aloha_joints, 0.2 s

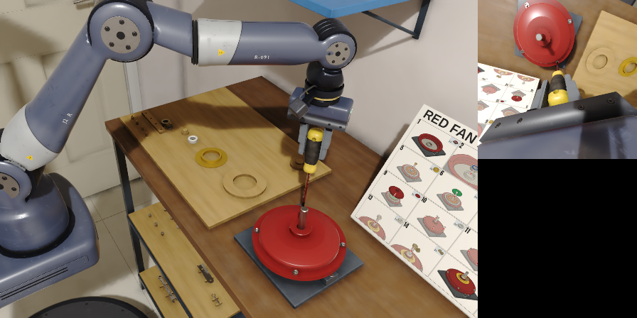R joints 29 47 44 0 89 118, 571 -279 212, 0 0 -100, -54 84 0, 31. Torso joints 498. Base. Camera 52 -738 715, 46 63 -62, 82 -57 3
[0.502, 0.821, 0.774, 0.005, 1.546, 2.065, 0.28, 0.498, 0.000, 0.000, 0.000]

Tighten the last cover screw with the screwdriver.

[0.500, 0.819, 0.760, 0.005, 1.562, 2.041, 0.20, 0.498, 0.000, 0.000, 0.000]
